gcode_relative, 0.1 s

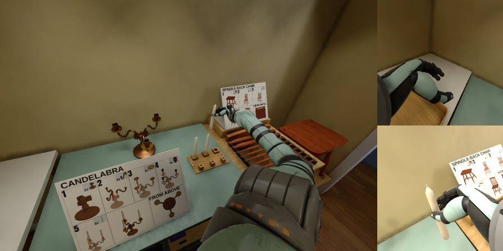R 353 -745 268, 85 21 -48, 24 -97 0, 12, tips 13 28 104, 20 52 105, 5 52 105. L 541 241 343, 33 -72 -61, -91 -42 1, 41, tips 13 -12 104, 20 -66 105, 5 -66 105. Base. Head -54 35. Camera 70 -74 707, 45 -66 -60, -81 -59 4

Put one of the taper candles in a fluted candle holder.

T1 G91 G1 X20.4 Y7.5 Z15.1 A0.0 B0.0 C0.0 S0.0
T2 G91 G1 X0.0 Y0.0 Z0.0 A0.0 B0.0 C0.0 S41.3
